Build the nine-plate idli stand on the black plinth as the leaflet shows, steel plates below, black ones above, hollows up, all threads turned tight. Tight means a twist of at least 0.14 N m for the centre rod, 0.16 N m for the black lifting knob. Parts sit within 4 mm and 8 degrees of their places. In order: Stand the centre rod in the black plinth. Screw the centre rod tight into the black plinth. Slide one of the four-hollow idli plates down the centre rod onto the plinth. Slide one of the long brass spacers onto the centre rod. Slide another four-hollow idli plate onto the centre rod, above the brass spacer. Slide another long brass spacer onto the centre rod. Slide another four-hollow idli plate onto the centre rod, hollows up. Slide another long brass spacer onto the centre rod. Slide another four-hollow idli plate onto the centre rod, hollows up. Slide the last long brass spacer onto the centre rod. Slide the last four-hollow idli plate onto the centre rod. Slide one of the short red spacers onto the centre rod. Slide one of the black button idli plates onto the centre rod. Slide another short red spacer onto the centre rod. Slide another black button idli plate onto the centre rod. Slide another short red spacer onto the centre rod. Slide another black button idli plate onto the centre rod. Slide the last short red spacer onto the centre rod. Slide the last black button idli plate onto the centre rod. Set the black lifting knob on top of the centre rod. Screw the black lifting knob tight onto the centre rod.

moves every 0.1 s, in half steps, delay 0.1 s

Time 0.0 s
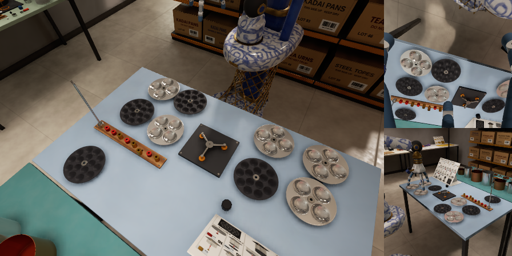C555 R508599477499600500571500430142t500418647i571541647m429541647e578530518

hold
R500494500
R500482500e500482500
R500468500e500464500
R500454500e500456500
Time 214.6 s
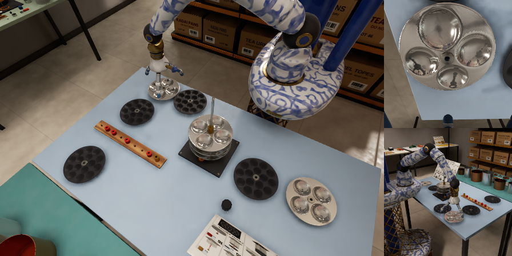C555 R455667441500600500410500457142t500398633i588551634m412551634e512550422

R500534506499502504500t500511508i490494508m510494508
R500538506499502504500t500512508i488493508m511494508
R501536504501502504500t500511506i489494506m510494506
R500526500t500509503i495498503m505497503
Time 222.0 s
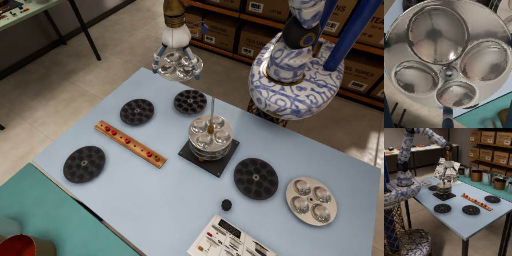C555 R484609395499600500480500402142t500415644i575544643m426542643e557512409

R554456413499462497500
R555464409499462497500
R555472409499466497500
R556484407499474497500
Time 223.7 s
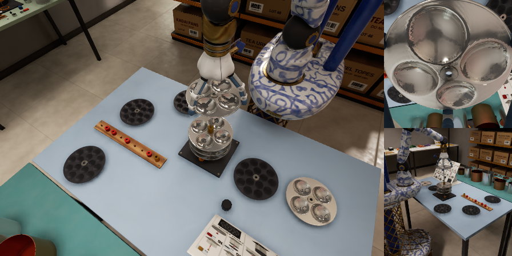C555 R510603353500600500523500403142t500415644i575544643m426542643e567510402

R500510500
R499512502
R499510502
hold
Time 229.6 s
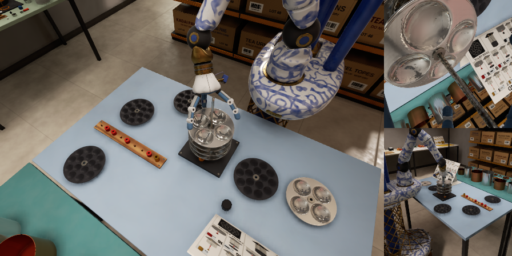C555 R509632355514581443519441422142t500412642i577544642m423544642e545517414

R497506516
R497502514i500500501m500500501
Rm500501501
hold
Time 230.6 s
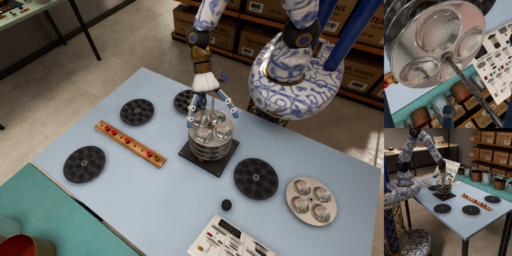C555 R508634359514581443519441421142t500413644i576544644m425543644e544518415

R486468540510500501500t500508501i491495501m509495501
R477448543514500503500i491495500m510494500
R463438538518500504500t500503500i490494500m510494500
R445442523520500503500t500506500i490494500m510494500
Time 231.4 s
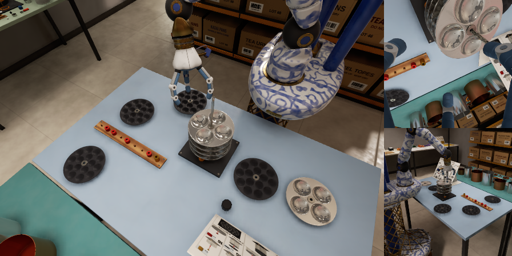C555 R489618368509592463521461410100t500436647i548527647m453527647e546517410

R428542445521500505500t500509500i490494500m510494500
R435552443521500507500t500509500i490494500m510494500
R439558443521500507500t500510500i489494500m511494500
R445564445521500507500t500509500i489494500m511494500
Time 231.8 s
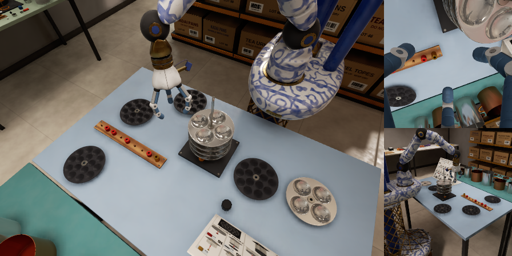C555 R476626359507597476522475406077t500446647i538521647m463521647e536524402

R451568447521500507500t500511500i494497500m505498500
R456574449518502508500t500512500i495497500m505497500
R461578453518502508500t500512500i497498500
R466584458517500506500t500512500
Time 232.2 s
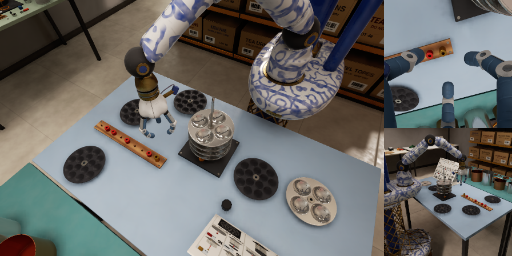C555 R465640348504599490522490403055t500459647i528516647m472516647e525538388

R472588465513500505500t500503499i494497498m506497498
R481584476507500505500t500501500i499500500m501500500
R490574486t500502500
R496554492m498501501
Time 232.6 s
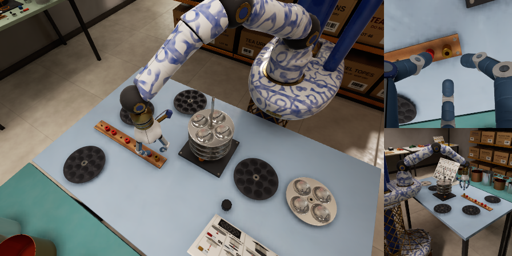C555 R458659341501600500522500403042t500467646i524514646m476514646e518558376

R499534496
R499514497
R500504500
hold
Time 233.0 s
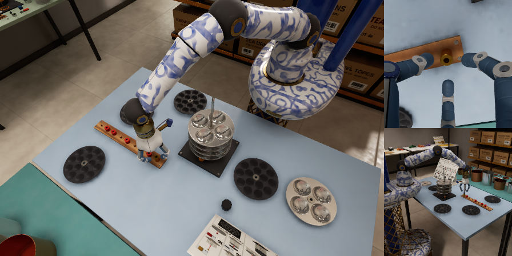C555 R457666340500600500522500403042t500470646i525515647m475515647e517561375

hold
R499506502500502500500t500502500i497498500m503498500
R499514504500504500500t500505500i495497500m505497500
R499522504500506500500
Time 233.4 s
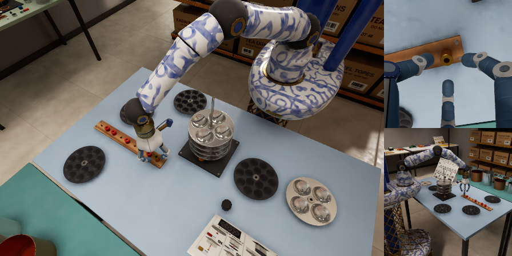C555 R457666340500600500522500402041t500471646i525514647m475514647e517561375

R499526504500508500500t500505500i495497500m505497500
R497526501t500505500i495497500m505497500
R500522500t500505500i495497500m505497500
R500512500t500505500i495497500m505497500
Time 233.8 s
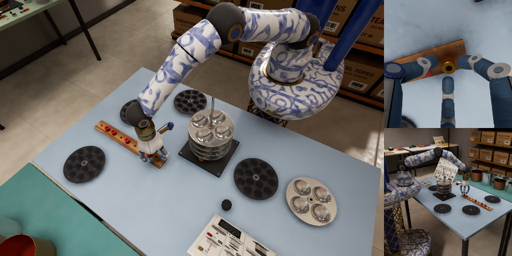C555 R457671341500600500517500402028t500477646i519511647m481511647e516564375

R502506501t500505500i495497500m505497500
Rt500505500i495497500m505497500
Rt500505500i499500499m501499499
R500498500t500501499i496498498m504498498
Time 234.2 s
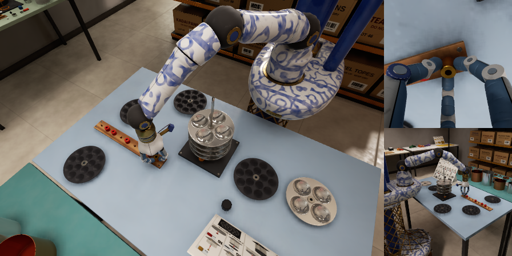C555 R457673341500600500517500402017t500483647i514508648m486508648e515565374

R500496500t500504498i492495496m508495496
R500484500t500507496i488492494m513493494
R502470501t500508496i487493493m513493493
R504446501500498500500
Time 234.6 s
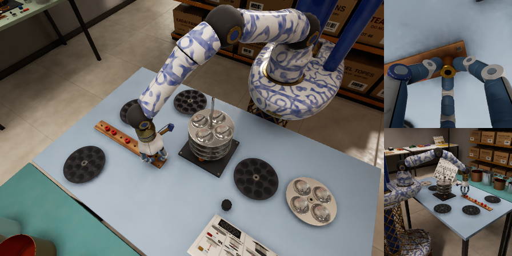C555 R457671341500600500517500402015t500484646i514507647m487507647e516563375

R508424501500496500500t500508496
R518408504500490500500i488494494
R526400505500484500500
R532396507501480498500
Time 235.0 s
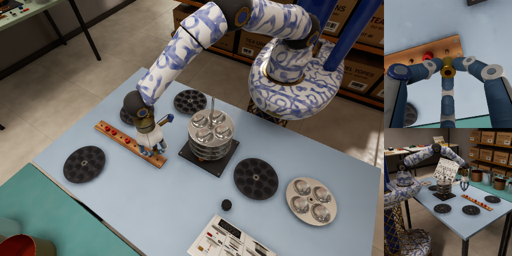C555 R459657341500600499521500402015t500484646i514507647m487507647e520553377

R538396507501478498500
R544400509501478498500
R549400511501476498500
R552402510501476498500
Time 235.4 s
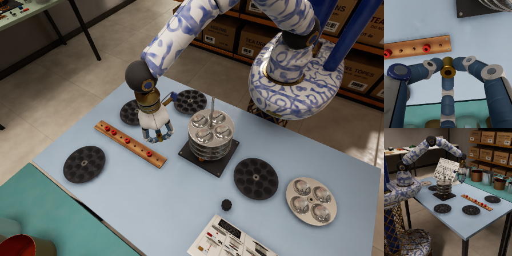C555 R467635343499600499536500407015t500484646i514507647m487507647e529537382

R554404510501476498500
R559408512501476498500
R564410512501476498500
R568414513501478498500
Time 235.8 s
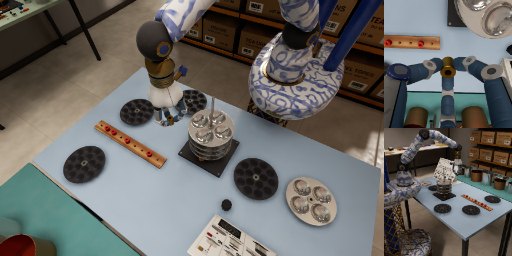C555 R479615345499600499552500415015t500484646i514507647m487507647e541524389

R574418513501478498500
R581430516501480498500
R585446517501484496500
R578472514501490496500
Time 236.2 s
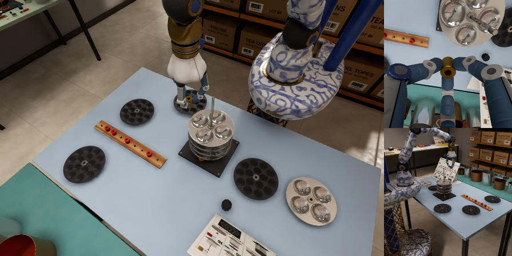C555 R495598348499600499565500424015t500484646i514507647m487507647e557514397

R564498512
R540510507501498498500
R520512505
R506510500
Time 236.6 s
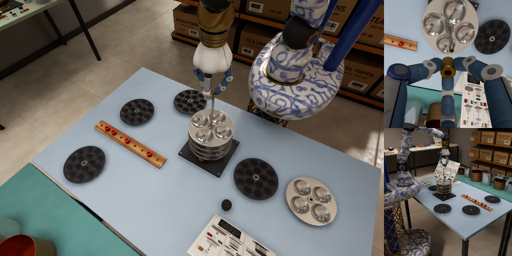C555 R509596351500600500569500427015t500484646i514507647m487507647e567510402

hold
R500500500
hold
hold
R501500504i487495494m512494494
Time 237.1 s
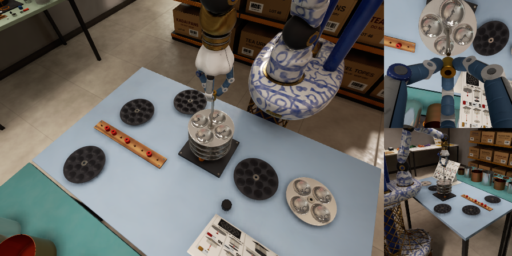C555 R509597351500600500569500427015t500484646i514507647m487507647e567510402

R503500510
R505500510
R505502510
R503506510
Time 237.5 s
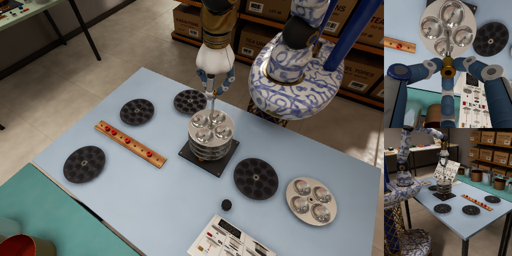C555 R510597352500600500569500427015t500484646i513508647m487507647e568510402

R500508506
R499510502
R500508500
hold
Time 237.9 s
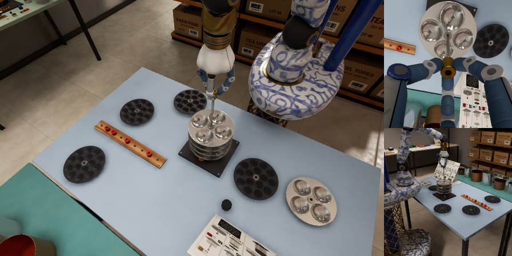C555 R510600353500600500569500427015t500484646i513508647m487507647e568510403

hold
R500508500
R500516500
R500526500498500499500i488494494m513495494
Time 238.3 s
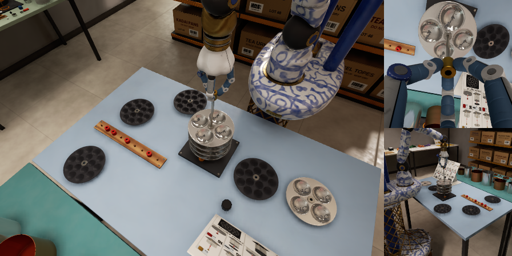C555 R510600353500600500569500427015t500484646i513508647m487507647e568510402

R499534502495500496500
R497538501491500490500
R495538502484500486500
R496538505479500480500
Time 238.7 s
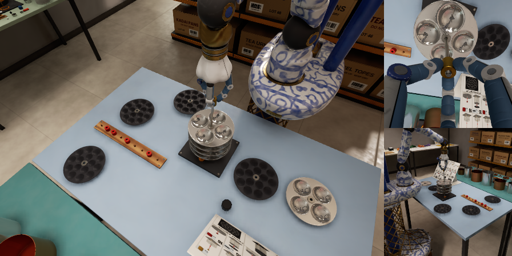C555 R510607353504600496569495428015t500484646i514508647m487508647e565511402

R496538505476500477500
R497536503474502476500
R497536503474502476500
R497542503476500479500t500506498m513493493
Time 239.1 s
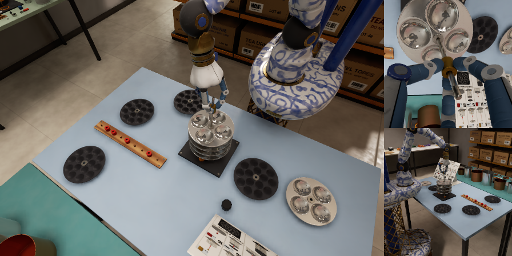C555 R509616354519596480566472430015t500485645i514508647m487508647e556513402

R497550503479500482500
R499556502487500489500
R500558500494500494500i486495493
R500552500
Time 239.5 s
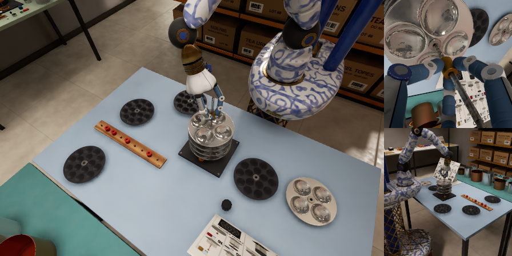C555 R509626354531589467561455435015t500485645i514508647m487509647e545518403

R500540500498502499500
R500524500m512491492
R500514500
hold
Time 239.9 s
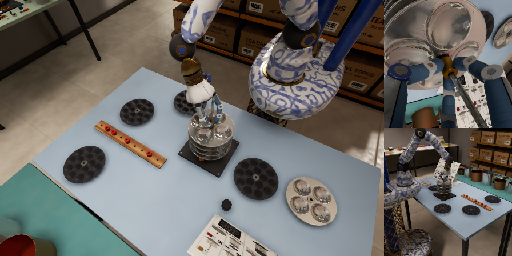C555 R509634354532588466560453436015t500485645i514508647m487510648e539522403

hold
hold
Rt500502499i493498497m507495497
R498498499t500501500i500499500m501500500
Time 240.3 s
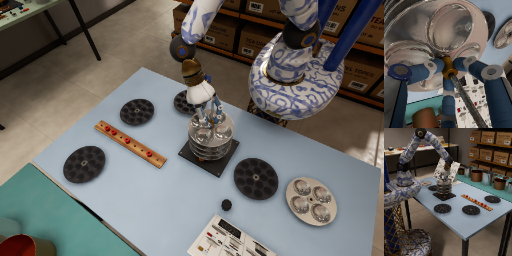C555 R509635354532588466560453436015t500485645i514508647m486509647e539522403

R497490503t500499500i501500500m499500500
R494480506t500498500i501501500m499501500
R487468514t500498500i501501499m498501499
R477458524t500497500i501502499m498501499
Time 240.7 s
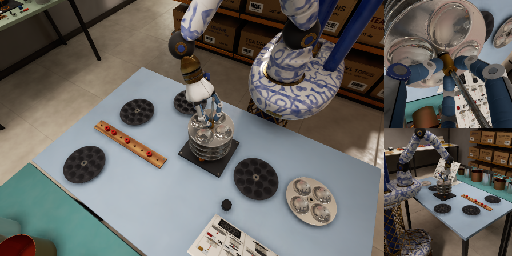C555 R508632355532588466560453436020t500484645i516509648m484511648e540521403

R464448536t500491500i507505499m492504499
R454442547500498500500t500485501i512507500m488506500
R450436552500496500500t500482501i515508500m485507500
R455430550499494502500t500481501i516508500m485508500
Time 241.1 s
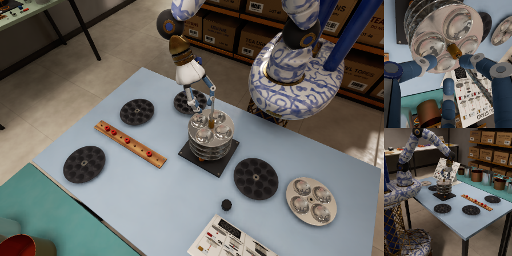C555 R498619365532588466561453436046t500469646i526516647m474516647e543519408

R476424534500490506500t500482500i516509499m484508499
R502420513501486509500t500482500i516509500m484509500
R532426488500484511500t500482500i516509500m484509500
R553434470500482511500t500482500i516509500m484509500
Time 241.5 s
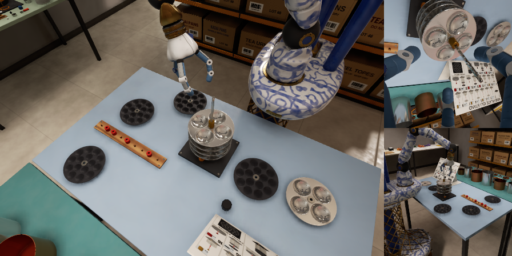C555 R498603369529591469570458442090t500445647i546526647m455526647e552514409

R568446458500480511500t500482500i516509500m484509500
R575458450500480511500t500483499i516509499m484509499
R578468447500480511500t500484499i516509499m484509499
R579476445500480511500t500484496i515509496m485509496
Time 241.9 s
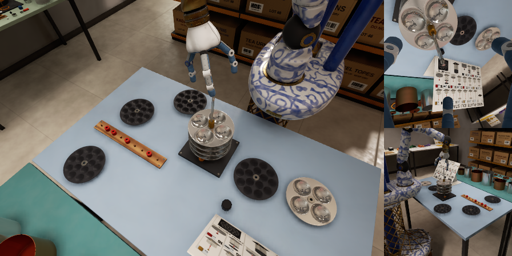C555 R511594360525593473580464451130t500425647i563536647m437536647e564510408

R580482445501480509500t500483493i515509493m485509493
R583488444501480509500t500485491i515509490m485509490
R581494444501480509500t500484488i515509489m485509489
R582500442501480509500t500490492
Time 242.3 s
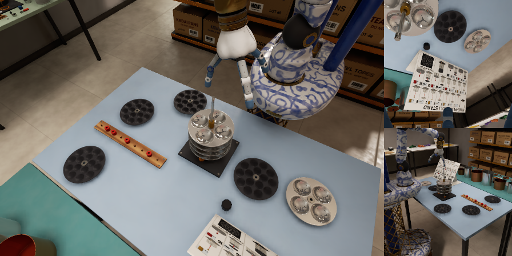C555 R529591348521595477589472463142t500405638i582547639m419547639e577508408

R581506444503480510500
R579510443503478510500
R579514443501478509500
R579520443501480509500
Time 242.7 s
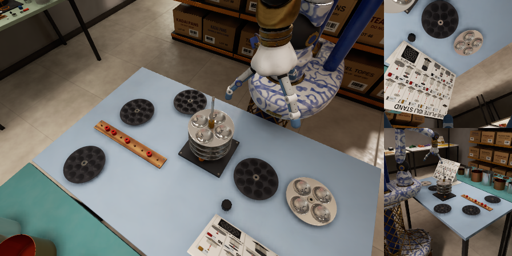C555 R546592336517597483595479477142t500397632i589551633m411552633e582507408

R579526445501480509500
R576530446501480509500
R573538447502480507500
R572544447504480508500
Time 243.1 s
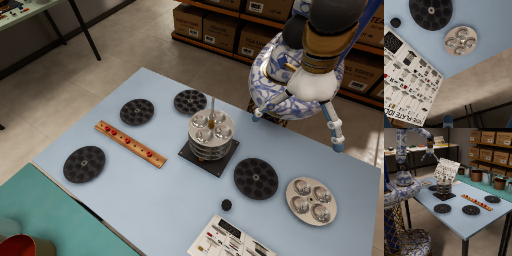C555 R563598324512598487599486492142t500397632i589552633m411552633e581508405

R568550450504480508500
R568556452504478508500
R562562456502478507500
R557570458502480507500
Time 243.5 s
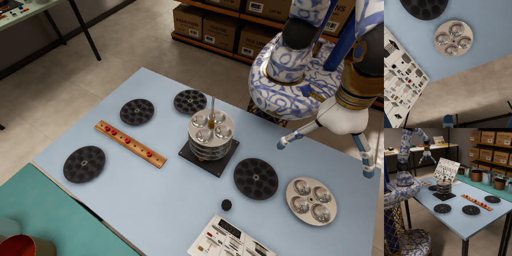C555 R578610313508599492599492507142t500397632i589552633m411552633e573511393

R551576463504480508500
R546580465504480508500
R540584471504480508500e490546420
R534588476504480508500
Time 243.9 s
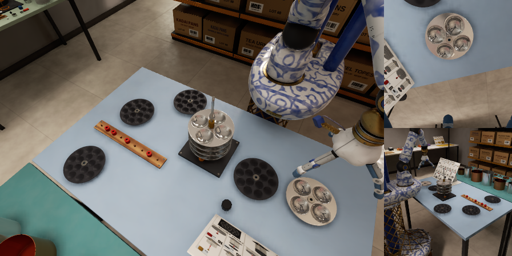C555 R589626305504600497597497522142t500397632i589552633m411552633e569518376

R528592480502482505500
R522594484502486505500
R515598488501492503500
R510598491499496502500
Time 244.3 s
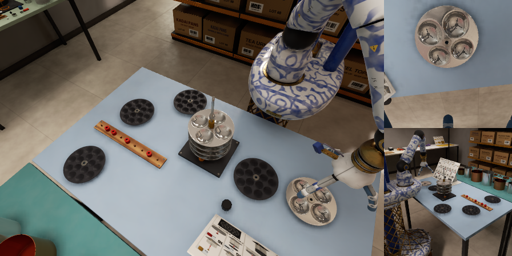C555 R595649301500600501594499534142t500397632i589552633m411552633e569532356

R504590495
R501576498
R498554499
R497532501
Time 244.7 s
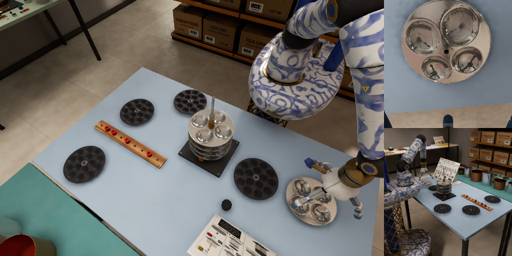C555 R596664300500600501594500534142t500397632i589552633m411552633e571540348

R497514501
R497504501
hold
hold
R500504500500504500500t500506505i495497504m504497503
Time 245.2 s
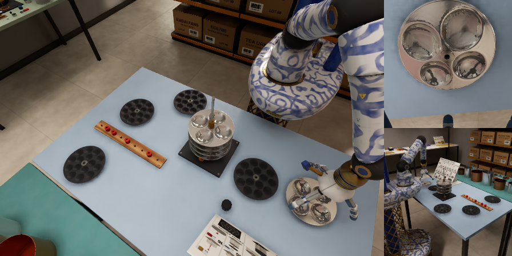C555 R596667300500600500594500534142t500397632i589552633m411552633e571543347

R498512499500510500500t500511509i490494508m509494507
R498524499499518497500t500512509i490494508m510494507
R500532500499524497500t500512508i491495507m509495507
R500536500498522499500t500511507i490494507m510494508
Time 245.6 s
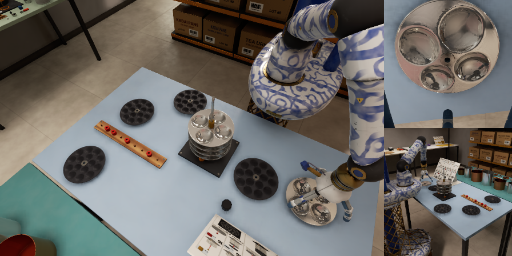C555 R596672300501600500597499523142t500410642i580546641m420546640e572545345

R500534500498516499500t500510504i489494505m509495506
R498528499498510499500t500508502i495497503
R500520500t500496498i501501500m506497502
R500516500t500499500i496497502m505497502
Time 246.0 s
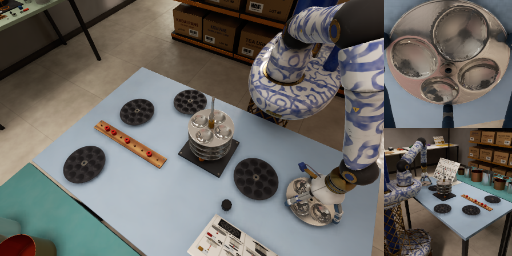C555 R596677300501600499599499515142t500415644i575544644m426543645e574548343

Rt500504502i489493505m510494505
Rt500509503i487492506m511494505
Rt500510503i486492506m512493505
R500502500i486491505m513493505
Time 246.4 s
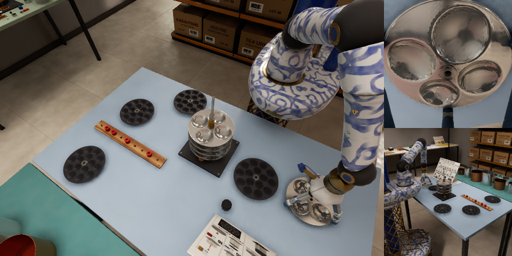C555 R596678300502600498599498515142t500414644i574543644m426542645e574549342

hold
Ri487491505
hold
R500500500500500500500
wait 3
R500500500500500500500
hold
hold
Rt501510504m512493505
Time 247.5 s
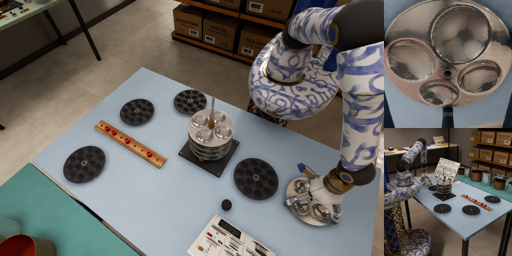C555 R596678300502600498599498514142t500414644i575542644m427542645e573549342

hold
Rt501513505i483489507m515491506
Rt501513505
Rt501513504m515491505
Rt501512504i485490506m514492505
Rt501510503i487491505m512493504
Rt501510503i488491505m510494504
Rt501510504
Rt501512505i486490506m512493505
Rt501508504i490494505m507496504
Rt500507503i492496503m507497502
Rt500505502
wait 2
Ri492496503m506496502
hold
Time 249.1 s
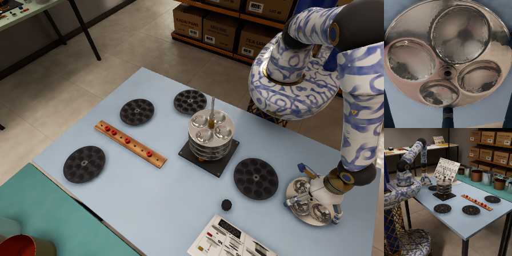C555 R596678300502600498599498514142t500413644i574543644m426542644e574549342

Rt500505502
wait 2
R500494500
R498486499500500500500
R495468502
R492450506
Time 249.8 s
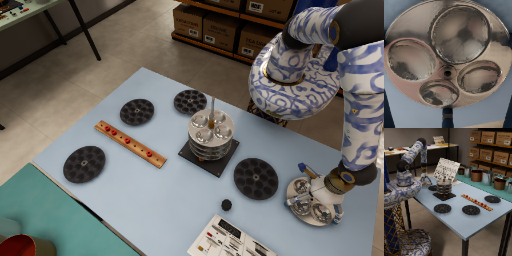C555 R596677300502600498599498514142t500413644i574543644m426542644e573548342

R482430511500504500500
R471416517502508501500
R460410524502514501500
R453408530502520501500
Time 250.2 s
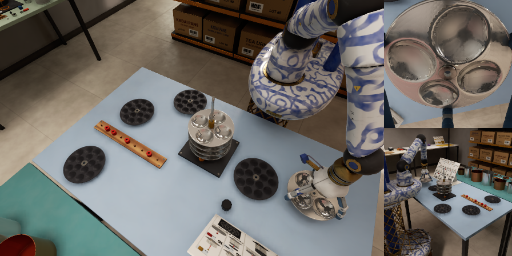C555 R592663302502600498599499512142t500413644i574543644m426542644e570538350

R448410533503524499500
R444412533503526499500
R441414535503528499500
R441416537502528501500
